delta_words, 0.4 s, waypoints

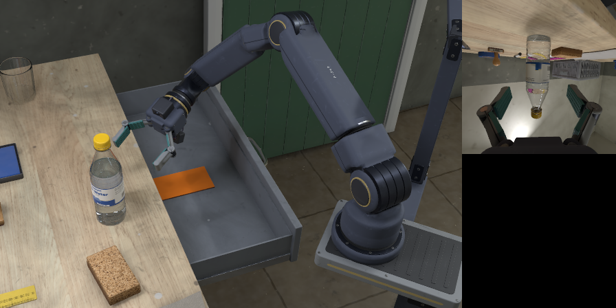R -169 936 1020, -55 33 -77, 83 7 -56, 96. Camera 1931, 2 67 74, 100 -3 0

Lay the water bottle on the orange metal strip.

R left 7 up 6 near 9 tipnear 3 cw 4 tipright 3
